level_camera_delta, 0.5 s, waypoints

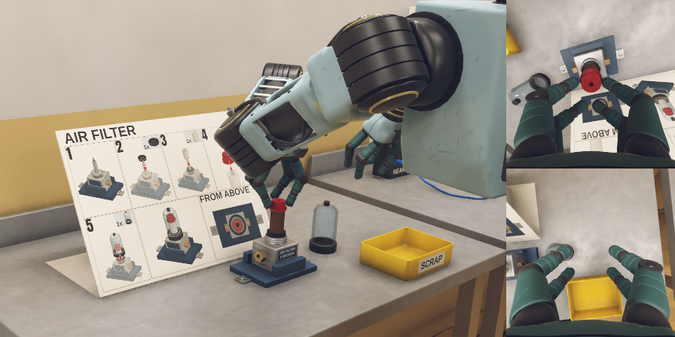R 259 409 1540, -26 90 34, 80 0 60, 50, tips 18 -33 131, 19 33 131, -19 33 131, -19 -33 131. L 66 442 1388, 0 100 0, -88 0 -48, 31, tips 18 23 131, 19 -24 131, -19 -12 128, -19 10 127. Base. Camera 585, 2 27 96, 100 -6 0

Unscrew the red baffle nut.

R500500500500500500501t500499500i500500500m500500500r500500500 L522500497500652499498t500500500i500501500m500490504r500512504 B500500500
